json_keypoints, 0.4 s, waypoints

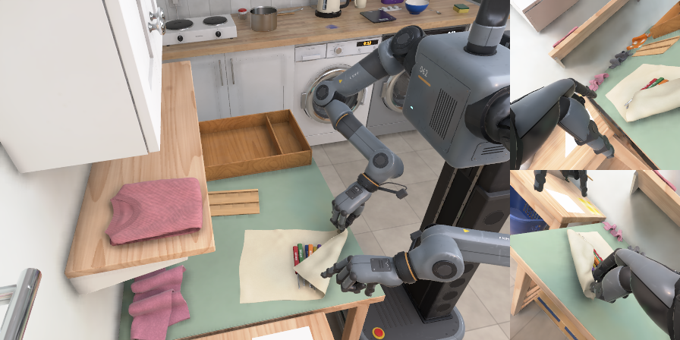R 340 58 876, 10 3 -99, 95 28 11, 0, tips 17 48 120, 24 57 125, 6 51 122, -14 43 57. L 424 284 943, 35 -9 -93, -89 27 -36, 67, tips 17 10 123, 29 -102 125, 6 -44 75, -13 -41 67. Base. Camera 681 720 1699, -9 -76 -64, -99 16 -5
{"right": {"points": [328.1, 54.4, 995.2, 330.7, 55.3, 874.8, 349.8, 60.8, 877.0], "thumb": [17.0, 47.7, 120.1], "index": [24.4, 57.1, 124.6], "middle": [5.6, 51.1, 121.7], "ring": [-13.5, 42.6, 56.7]}, "left": {"points": [382.3, 295.3, 1054.6, 385.5, 295.8, 927.0, 462.9, 272.5, 958.4], "thumb": [16.7, 10.4, 122.6], "index": [28.6, -101.6, 125.0], "middle": [5.6, -44.0, 75.1], "ring": [-13.1, -40.7, 66.9]}, "base": [0.0, 0.0, 0.000]}

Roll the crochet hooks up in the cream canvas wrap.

{"right": {"thumb": [20.1, 62.7, 112.9], "index": [23.5, 44.0, 119.5], "middle": [5.6, 45.7, 118.6], "ring": [-13.4, 42.7, 56.6]}, "left": {"points": [402.6, 269.9, 1061.7, 398.6, 275.3, 936.6, 462.3, 246.3, 954.1], "thumb": [16.8, -2.3, 125.4], "index": [28.1, -92.5, 127.3], "middle": [5.6, -44.0, 73.1], "ring": [-13.2, -40.8, 64.9]}}
